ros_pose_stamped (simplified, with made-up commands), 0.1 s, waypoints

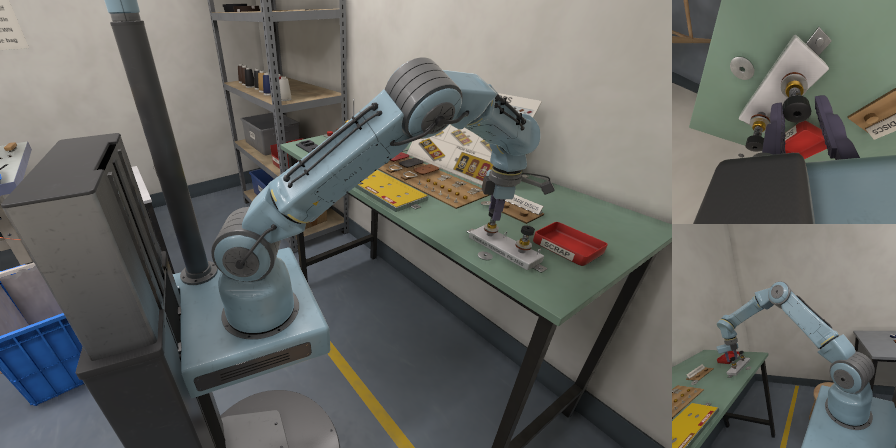R 651 -24 938, 0 0 -100, 48 88 0, 31. Base. Camera 24 -607 1386, 29 81 -52, 93 -36 -3
pose: {position: {x: 0.6511, y: -0.0242, z: 0.9381}, orientation: {x: 0.249, y: 0.968, z: -0.002, w: 0.000}}
gripper: {position: 0.0314}
base: {forward: 0.0000, left: 0.0000, turn_left: 0.000}

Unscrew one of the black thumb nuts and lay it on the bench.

pose: {position: {x: 0.6416, y: -0.0195, z: 0.9376}, orientation: {x: 0.554, y: 0.832, z: -0.002, w: -0.001}}
gripper: {position: 0.0360}
base: {forward: 0.0001, left: 0.0000, turn_left: 0.000}
